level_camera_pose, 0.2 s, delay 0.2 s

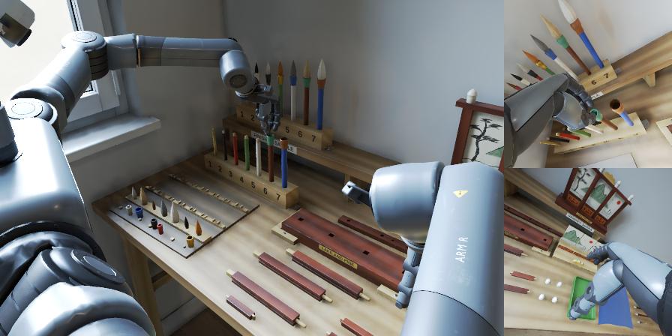R 239 449 438, 0 100 0, 87 0 50, 96, tips 17 -13 122, 29 106 123, 6 107 125, -18 107 121. L 28 481 1076, 5 100 0, -55 3 -84, 10, tips 16 -34 123, 25 -62 125, 6 -59 124, -13 -40 67. Base. Camera 711, -2 49 87, 100 5 0
R560612360500600500587500550096t500500500i500500500m500500500r500500500 L507620519505600500445503416010t500500500i500500500m500500500r500500500 B500500500

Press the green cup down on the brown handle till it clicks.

L507622519505600500445503416005t500496499i500503500m500502500r500499499
